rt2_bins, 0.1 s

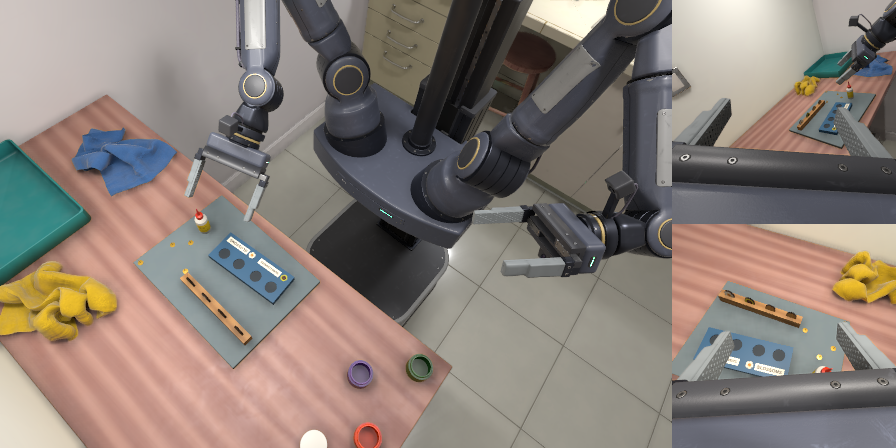R 487 -140 185, 77 21 -60, 37 -92 15, 110. L 312 291 350, 70 -71 -7, -67 -61 -44, 110. Base. Camera 681 280 841, -41 -30 -86, -66 75 5

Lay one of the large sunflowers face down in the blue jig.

0 128 133 121 133 134 113 0 128 128 128 128 128 128 0 128 128 128
